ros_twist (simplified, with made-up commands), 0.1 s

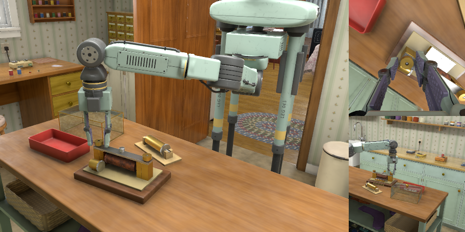R 773 -285 946, 0 0 -100, -53 85 0, 34. Base. Camera 1394 254 1331, -84 -41 -36, -44 90 2

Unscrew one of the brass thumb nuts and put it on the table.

twist: {linear: {x: -0.001, y: -0.001, z: 0.004}, angular: {x: -0.01, y: 0.02, z: -2.16}}
gripper: {position: 0.034}
cmd_vel: {linear: {x: 0.000, y: 0.000}, angular: {z: 0.00}}
